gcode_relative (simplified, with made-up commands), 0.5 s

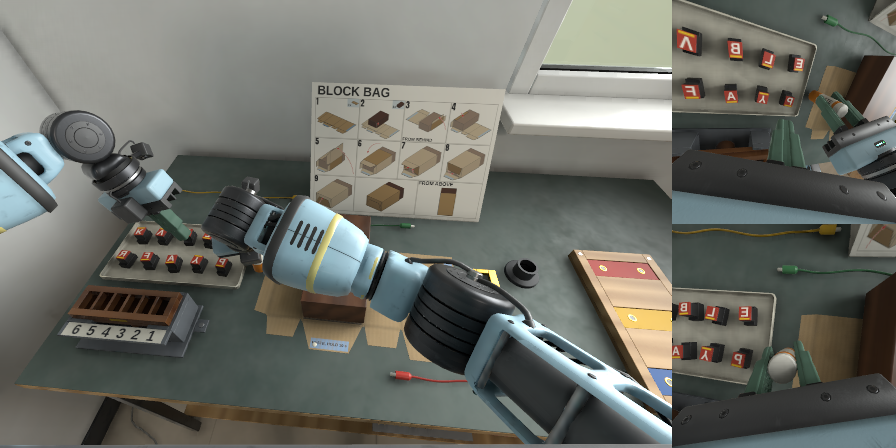R 547 164 63, 42 12 -90, 23 -97 -2, 27. L 533 285 132, -5 -34 -94, -10 -93 34, 0. Base. Head 0 49. Camera 176 0 563, 66 0 -75, 0 -100 0

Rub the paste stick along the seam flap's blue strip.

T1 G91 G1 X-1.0 Y-5.2 Z0.2 A0.0 B0.0 C0.0 S0.5
